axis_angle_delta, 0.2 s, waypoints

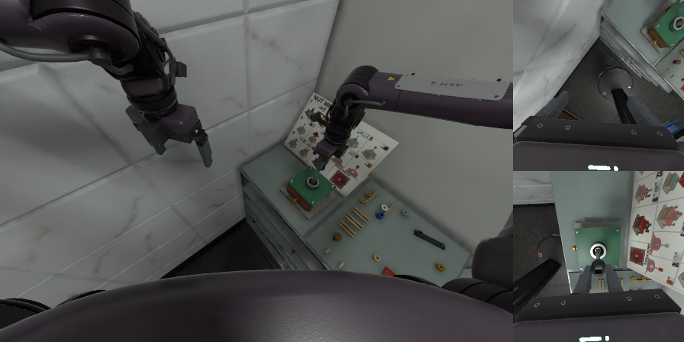R 502 -253 246, 0 0 -100, 62 -79 0, 26. L 394 148 440, 0 0 -100, -34 -94 0, 110. Base. Camera 129 -4 744, 57 -2 -82, -4 -100 0

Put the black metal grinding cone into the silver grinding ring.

right position: -0.1 0.1 -2.2; rotation: 0.72 0.04 0.69 0.7; gripper: 0.0
left position: 0.0 0.0 0.0
base: 0.0 0.0 0.0
